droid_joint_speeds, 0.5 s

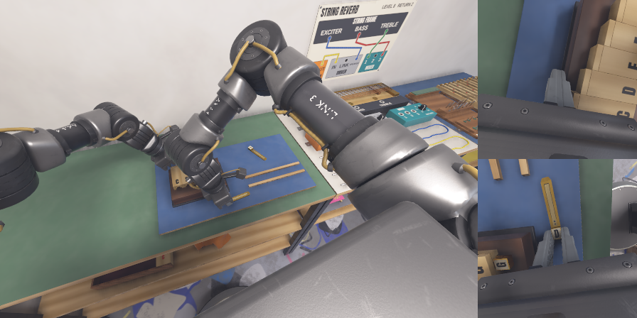R joints 101 -1 -128 110 -66 3 106, 424 -129 28, 0 -28 -96, -100 0 0, 14. L joints 87 3 -110 58 -48 25 -122, 618 -32 47, -5 -48 -88, -99 10 0, 0. Torso joints 760. Base. Camera 121 -33 603, 59 -27 -76, -42 -91 0

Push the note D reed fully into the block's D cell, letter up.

[0.19, -0.07, 0.13, 0.13, -0.05, 0.07, -0.22, 1.00, 0.00, 0.00, 0.00, 0.01, 0.00, 0.00, 0.00, 1.00, 0.000, 0.000, 0.000, 0.000]
